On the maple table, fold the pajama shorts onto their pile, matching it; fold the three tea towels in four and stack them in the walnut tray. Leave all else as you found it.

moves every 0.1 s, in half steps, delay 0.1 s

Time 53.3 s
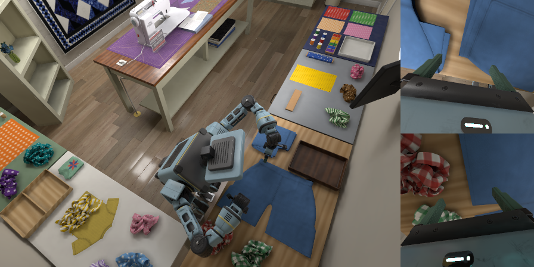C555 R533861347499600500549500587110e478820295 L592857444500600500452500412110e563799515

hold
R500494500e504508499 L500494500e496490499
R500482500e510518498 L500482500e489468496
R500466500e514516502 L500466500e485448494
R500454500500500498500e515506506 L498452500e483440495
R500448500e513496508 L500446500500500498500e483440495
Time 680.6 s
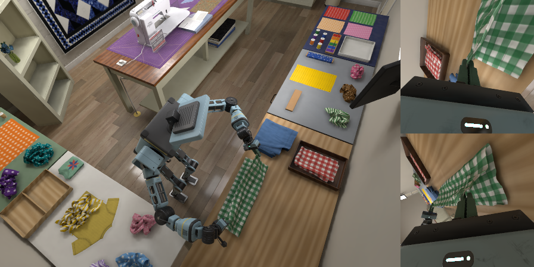C555 R515866334553570547447571453002e418848341 L578865447554570454434570529002e532836547

R491506506
hold
L500500500
hold
hold
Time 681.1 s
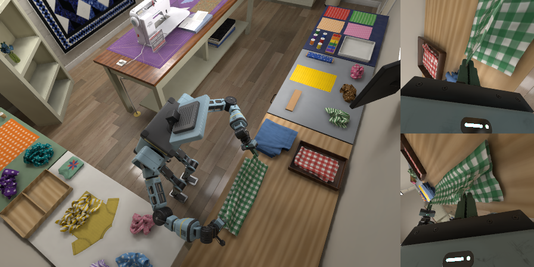C555 R513868336551571549448571452002e416849340 L576867448554570454434569529002e532837549

hold
hold
R490510504 L492510503
R481520509 L481520509
R470532515 L470532515
R462540518 L464540518e490508524
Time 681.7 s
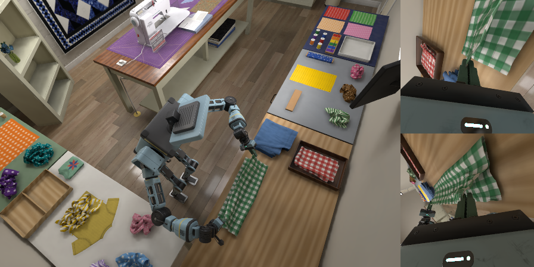C555 R509872338551571548448571452002e411851340 L572871450554570454434569529002e530838552

R462544516 L464544518
R468542513 L470540517
R477538510500498498500 L480538511500502502500
R485534506 L487534508
R491532506502496500500 L489532506498500500500
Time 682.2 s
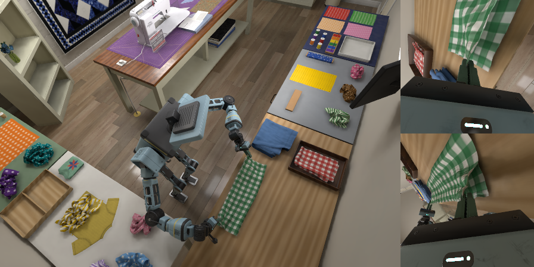C555 R502882341552570549449571452002e402856341 L566881454553571453434569530002e528841556

R491530506502496498500 L489530506496500499500
R492528503502496498500 L490526504496502499500
R492524501502494498500 L492522503496502499500
R496518503 L496516503
R498512502 L498512502
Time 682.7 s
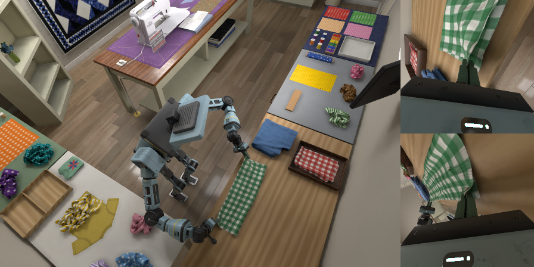C555 R499889342551569552452573451002e400859342 L563888455553569451435571528002e526845558

R498506502500498500500
hold
R500500500
hold
R500500500500500500510 L500500500500500500510
R500500500500500500505 L500500500500500500505
